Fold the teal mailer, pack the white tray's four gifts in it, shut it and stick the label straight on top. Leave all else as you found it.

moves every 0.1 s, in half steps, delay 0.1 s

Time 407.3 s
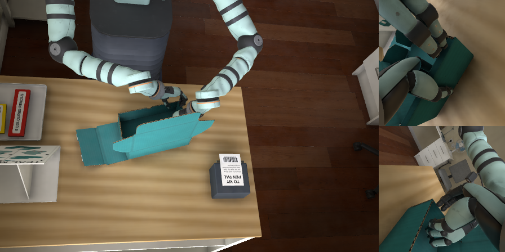C563 R546785403528595483592478531028t513519605i518560606m504560606e449759432 L556800391525597494596475511003t515470604i518453605m503455604e609749453

R496516499
R496516499i500496499m499501500
L500502503500502500500
Ri501494499
Ri501493500m500502501
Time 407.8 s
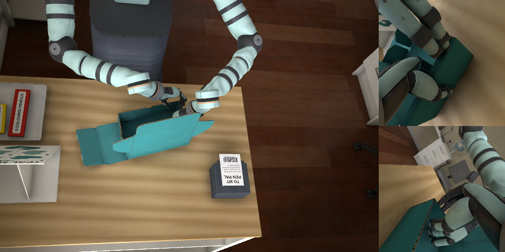C563 R546786403529594483592477531030t513519605i517564605m503559604e449760433 L556800391525597493596476511003t514470604i518453605m503455604e609749454

Ri501492500
R498514499i501491500
R498516499i501490499
R496520499m500503502
R496522499i501489499
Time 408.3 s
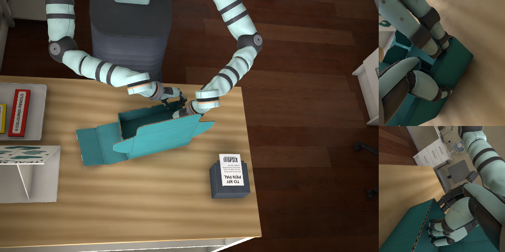C563 R546786403530594484592476531030t513519605i517563606m503558605e449761433 L556800391525597493596476511003t514470604i518453605m503455604e609749454

R496524499m500504502 Lt498474488
Ri501488499
Ri501487498
Ri501486498
Ri501485498
Ri501485497m500505502
Ri501484497
Ri501483497 Lt500469484i498518492m501505498
Rm501506502 Lt501464479i498521489m501507497
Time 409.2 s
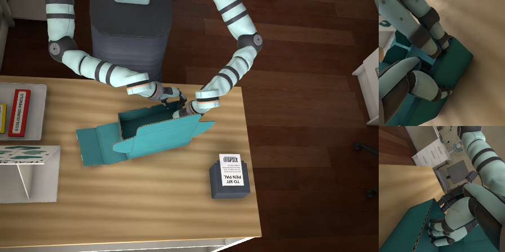C563 R546786403530594484592475531029t513519605i518563606m504558605e449761433 L556800391525597493596476511003t514470604i518453605m503455604e608749454

Ri501482496 Lt501463477i498522488
Ri500482496 Lm501508496
Ri500481496m500507502 Li498523488
hold
R496526499i500480495m500508502
hold
Ri500479495
Rm500509503 Lt500466480i498521489m501508496
Ri500478495 Lt499470484i498518491m500506497
Rm500510503 Lt498473487i499516493m500505498
Ri500477494 Lt498475488i498514494m500504498
Lt497476489i496511495m500503499
Ri499476493m499511502 Lt496477490i496510496m500502500
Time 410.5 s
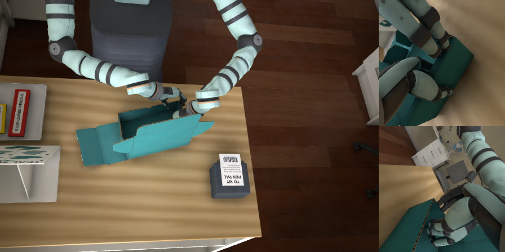C563 R546786403531594484592475531029t513519605i518563606m504558605e449761433 L556801391525597493596476512004t514470604i522452605m503455604e609749454

Ri499476493 Lt497479491i499513495
Ri499475493m499512503 Lt498480491
hold
Rm500513503 Lt498481492i499511496m501502499
Ri500474492 Lt498482493
Lt497483493i499510496
Ri500473492m500514503 Lt497484494m500502499
Ri499473491 Li499509497
Lt498485494m500501499
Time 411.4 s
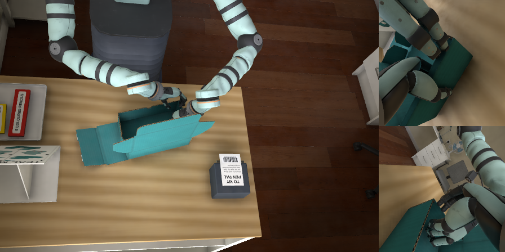C563 R546786403531594484592475531029t513519605i518562606m504558605e449761433 L556801391525597494596476511005t512470604i519451605m504454605e608749454

Ri499473491m499515503
Ri500472491 Lm500501500
Ri499472490m500515503
R494526501i498472490
R493520499i498472490m500515504
